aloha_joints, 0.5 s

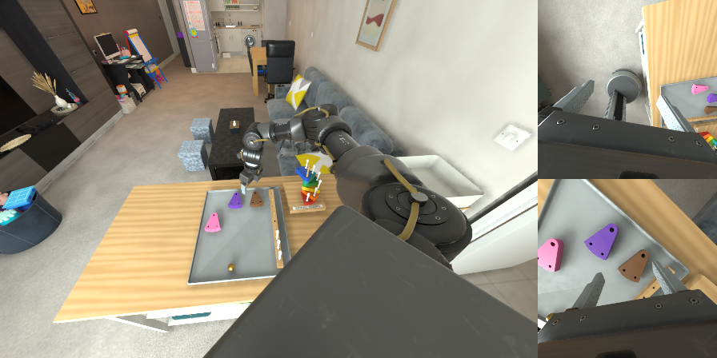R joints 81 47 -103 80 -61 -6 110, 585 -409 126, 17 3 -99, 19 -98 0, 84. L joints 137 40 -125 120 -71 29 -170, 450 299 429, 0 0 -100, 44 -90 0, 110. Torso joints 916. Base. Head -45 45. Camera 108 -58 754, 50 -50 -71, -71 -71 0
[2.398, 0.695, -2.178, 2.090, -1.240, 0.514, -2.963, 1.00, 1.409, 0.827, -1.791, 1.388, -1.060, -0.110, 1.928, 0.76, 0.916, 0.000, 0.000, 0.000, -0.785, 0.784]

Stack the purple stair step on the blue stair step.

[2.397, 0.694, -2.177, 2.094, -1.238, 0.511, -2.958, 1.00, 1.274, 0.541, -1.721, 1.130, -1.096, -0.252, 2.574, 0.76, 0.917, 0.000, 0.000, -0.001, -0.784, 0.784]
